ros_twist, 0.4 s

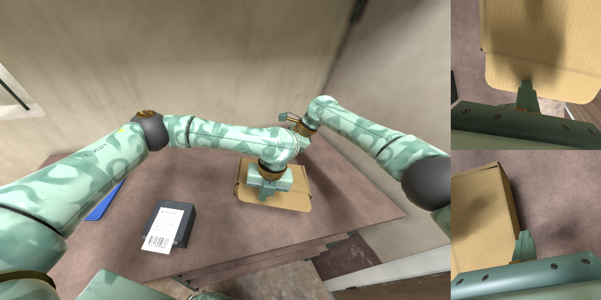R 625 -80 954, -3 34 -94, 100 8 0, 0. L 412 -24 953, -1 -1 -100, 7 -100 1, 0. Base. Head 15 43. Camera 147 22 1378, 70 20 -68, 27 -96 0

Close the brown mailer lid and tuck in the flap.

right_twist: {linear: {x: -0.025, y: 0.032, z: -0.079}, angular: {x: 0.00, y: 0.00, z: 0.03}}
right_gripper: {position: 0.000}
left_twist: {linear: {x: 0.003, y: -0.001, z: -0.013}, angular: {x: 0.00, y: 0.00, z: 0.00}}
left_gripper: {position: 0.000}
cmd_vel: {linear: {x: 0.000, y: 0.000}, angular: {z: 0.000}}
head: {pan: 0.00, tilt: 0.00}
